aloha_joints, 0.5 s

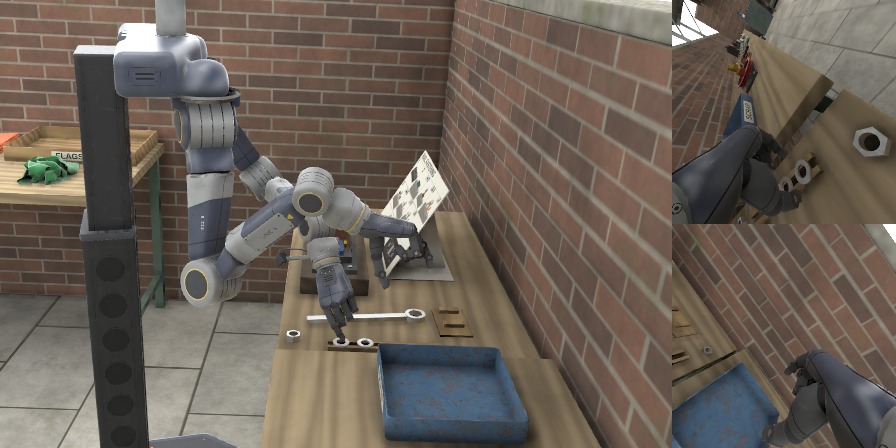R joints 83 17 -36 119 38 -78 -36, 423 -438 290, 34 -23 -91, 94 4 34, 53, tips 15 0 124, 15 93 126, 6 43 74, -10 41 66, -21 39 60. L joints -8 37 -74 68 41 -40 -43, 371 -211 52, 36 -9 -93, 25 97 1, 32, tips 15 -14 125, 15 -79 126, 6 -44 74, -10 -40 66, -21 -39 60. Torso joints 680. Base. Camera -33 -1515 820, 26 90 -36, 96 -26 5
[-0.142, 0.646, -1.293, 1.189, 0.723, -0.698, -0.743, 0.33, 0.015, -0.014, 0.125, 0.015, -0.079, 0.126, 0.006, -0.044, 0.074, -0.010, -0.040, 0.066, -0.021, -0.039, 0.060, 1.445, 0.295, -0.633, 2.085, 0.655, -1.367, -0.631, 0.55, 0.015, 0.000, 0.124, 0.015, 0.093, 0.126, 0.006, 0.043, 0.074, -0.010, 0.041, 0.066, -0.021, 0.039, 0.060, 0.680, 0.000, 0.000, 0.000]

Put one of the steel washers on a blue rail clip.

[-0.162, 0.623, -1.299, 1.092, 0.783, -0.604, -0.827, 0.34, 0.015, -0.014, 0.125, 0.015, -0.079, 0.126, 0.007, -0.044, 0.074, -0.010, -0.041, 0.066, -0.021, -0.039, 0.060, 1.445, 0.295, -0.633, 2.085, 0.655, -1.367, -0.631, 0.55, 0.015, 0.000, 0.124, 0.015, 0.093, 0.125, 0.006, 0.043, 0.074, -0.010, 0.041, 0.066, -0.021, 0.039, 0.060, 0.680, 0.000, 0.000, 0.000]
